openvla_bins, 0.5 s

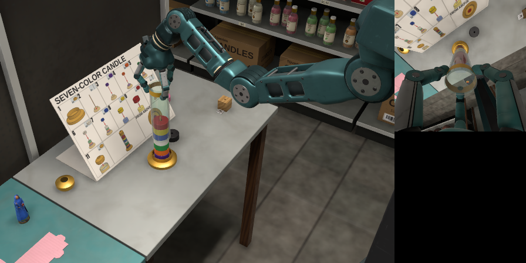R -116 -126 1430, -1 76 65, 99 8 -8, 52, tips 0 -33 151, 30 17 152, -30 17 152. Base. Camera 1114, 1 -77 -64

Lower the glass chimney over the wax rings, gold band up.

127 163 158 128 128 128 65 128 128 128 127 128 128 128 128 128 128 128 128
